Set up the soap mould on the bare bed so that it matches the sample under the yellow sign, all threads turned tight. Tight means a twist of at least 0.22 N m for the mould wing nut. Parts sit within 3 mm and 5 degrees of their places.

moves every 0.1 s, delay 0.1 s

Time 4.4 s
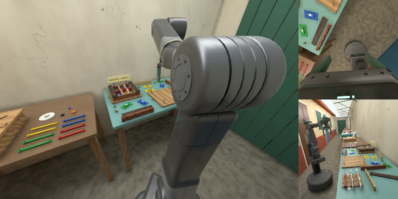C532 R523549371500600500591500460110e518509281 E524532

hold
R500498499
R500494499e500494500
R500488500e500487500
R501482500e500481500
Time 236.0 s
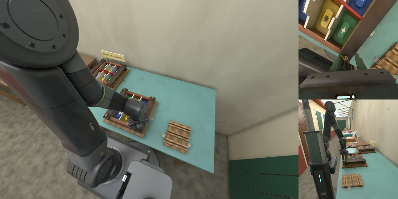C556 R481651302501600499595500532042e455505284 E432556

R519499505500494501500
R520499493501494500500
R516500482501494499500
R506500476500494499500
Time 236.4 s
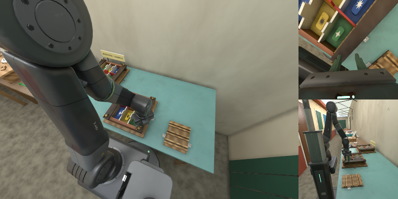C556 R488651305500600500591501542042e460506285 E432556

R496500476499493500500
R485500484500493500500
R478500495500494499500
R476500506499494500500
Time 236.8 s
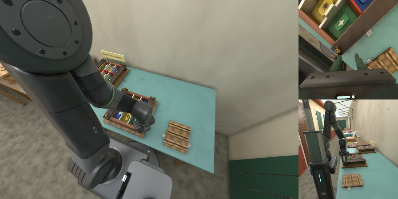C556 R487651297500600500586500550041e460505282 E432556

R479500517499493500500
R488500524500493500500
R498500525501494500500
R509500518500494501500
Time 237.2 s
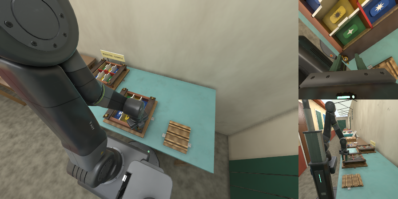C556 R480651303501600499581500559042e455505285 E432556

R518499509500494501500
R522499497501494500500
R519500486501493499500
R510500479500493499500
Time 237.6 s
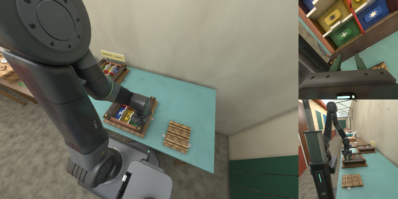C556 R486651307500600499575501566042e459506286 E432556

R501500476500494500500
R489500482500494500500
R479500491500493499500
R474500502499493499500
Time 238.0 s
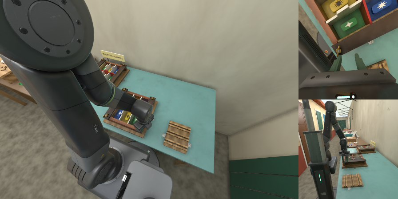C556 R487651299500600500568500573041e460505283 E432556

R475501509499494500500
R486504503
R497507493500499500460
R502505492501500500460
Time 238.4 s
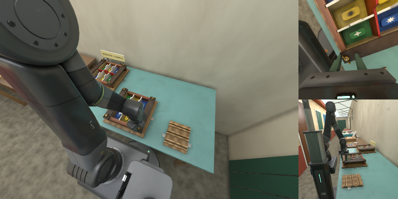C556 R479652300501600499562500579042e455505285 E432556

R500501496501500500460
hold
R499500500500500500475
hold
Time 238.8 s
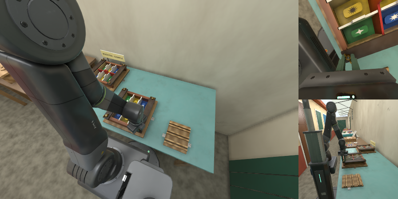C556 R479653298501600500562500579016e456506286 E432556

R499500500500503500500
R499500500500519500500
R499500500500537500500
R499500500500544500500
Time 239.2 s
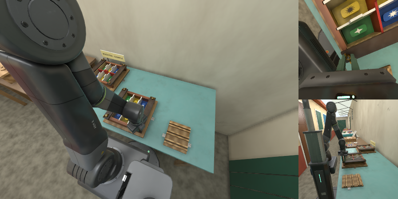C556 R479653298500600500571500570015e456506286 E432556

R499500500500545500500
R499500500500546500500
R500500500500545500500
R500500500500540500500
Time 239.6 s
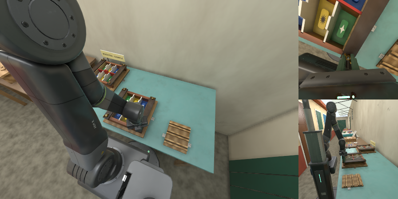C556 R479653298500600500600500509015e456506286 E432556

R500500500500534500500
R500500500500528500500
R500500500500522500500
R500500499500514500500
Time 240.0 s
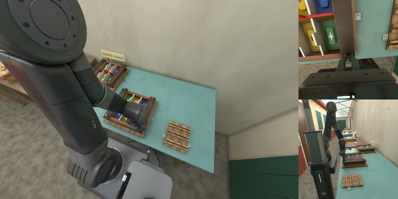C556 R479653298500600499591500459015e457506286 E432556

hold
hold
R500500499500502499520
hold
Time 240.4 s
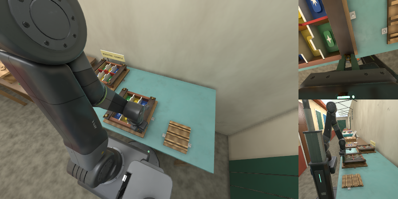C556 R479653298499600499586500449015e457506286 E432556

hold
R500500499500501500500
hold
hold
